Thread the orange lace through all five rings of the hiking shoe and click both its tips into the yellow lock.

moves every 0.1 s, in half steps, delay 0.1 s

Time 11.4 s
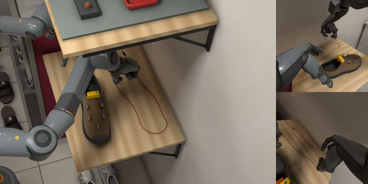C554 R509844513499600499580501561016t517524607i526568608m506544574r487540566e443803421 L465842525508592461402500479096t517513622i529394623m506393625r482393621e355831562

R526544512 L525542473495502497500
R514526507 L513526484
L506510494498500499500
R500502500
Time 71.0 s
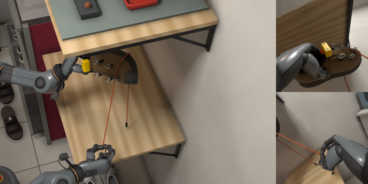C554 R491853445522524594597501477000t517540607i524549608m506545563r486542556e383843356 L482805503600499507504594467058t517491624i527419625m506414625r484412621e361855532

Li500527494r494506500
Li500527494r494506500
Li500527494r494506500
Li500527494r494506500
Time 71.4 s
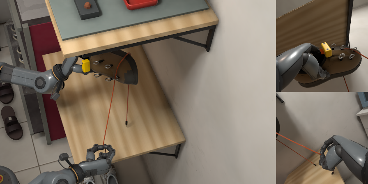C554 R491853445522524594597501477000t517540607i524549608m506545563r486542556e383843356 L482805503600499507504594466058t517491624i527419625m506414625r484412621e361855532

Lt507449484i500527494r494506500
Li500527494r494506500
Li500527494r494506500
Li500527494r494506500
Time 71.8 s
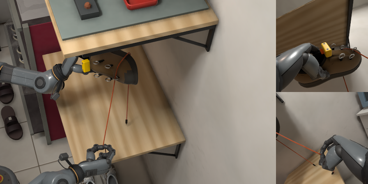C554 R491853445522524594597501477000t517540607i524549608m506545563r486542556e383843356 L482805503600499507504594466058t517491624i527419625m506414625r484412621e361855532

Li500527494r494506500
Li500527494r494506500
Li500527494r494506500
Li500527494r494506500
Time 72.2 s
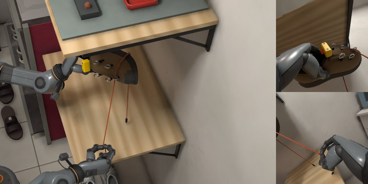C554 R491853445522524594597501477000t517540607i524549608m506545563r486542556e383843356 L482805503600499507504594466058t517491624i527419625m506414625r484412621e361855532

Li500527494r494506500
Li500527494r494506500
Li500527494r494506500
Li500527494r494506500
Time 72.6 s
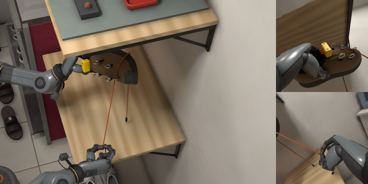C554 R491853445522524594597501477000t517540607i524549608m506545563r486542556e383843356 L482805503600499507504594466058t517491624i527419625m506414625r484412621e361855532

Li500527494r494506500
Li500527494r494506500
Li500527494r494506500
Li500527494r494506500
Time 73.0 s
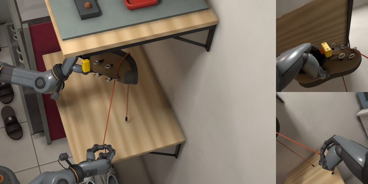C554 R491853445522524594597501477000t517540607i524549608m506545563r486542556e383843356 L482805503600499507504594466058t517491624i527419625m506414625r484412621e361855532

Li500527494r494506500
Li500527494r494506500
Li500527494r494506500
Li500527494r494506500
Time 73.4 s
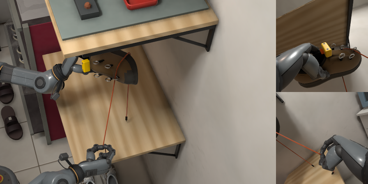C554 R491853445522524594597501477000t517540607i524549608m506545563r486542556e383843356 L482805503600499507504594466058t517491624i527419625m506414625r484412621e361855532

Li500527494r494506500
Li500527494r494506500
Li500527494r494506500
Li500527494r494506500
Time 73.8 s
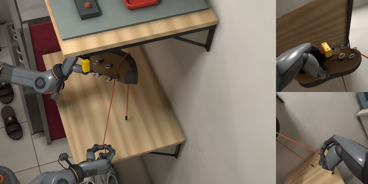C554 R491853445522524594597501477000t517540607i524549608m506545563r486542556e383843356 L482805503600499507504594466058t517491624i527419625m506414625r484412621e361855532

L498494499i500527494r494506500
R498498496 L498490499i500527494r494506500e503496507
R497498491 L497486501i500527494r494506500e507494512
R495500485 L499480502i500527494r494506500e509492511
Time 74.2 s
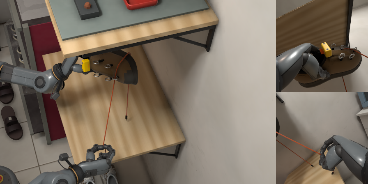C554 R491853445522524594597500477000t517540607i524549608m506545563r486542556e382842356 L482804503600499507504594467058t517491624i527419625m506414625r484412621e362855533

R493500481 L498476499498500499500i500527494r494506500e508494505
R493496481 L498476499i500527494r494506500e506496499
R495488482501500498500 L498484499500500500500i500527494r494507500e504500498
R497476486 L498494499i500527494r494507500e502500501
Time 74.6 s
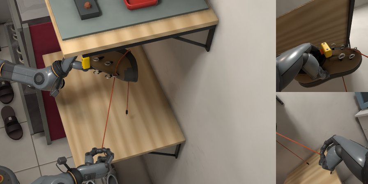C554 R490852441523524594597500477000t517540607i524549608m506545563r486542556e380840353 L482800503600500507503594467058t517491624i527419625m506414625r484412621e363854534

R499460494503498499500 L500510500500500500500i500527494r494506500
R503442499506496499500 L501526503502500501500i500527494r494506500
R505426503506496499500 L501540503504502501500i500527494r494506500
R506410506506496499500 L501548503506502502500i500527494r494506500
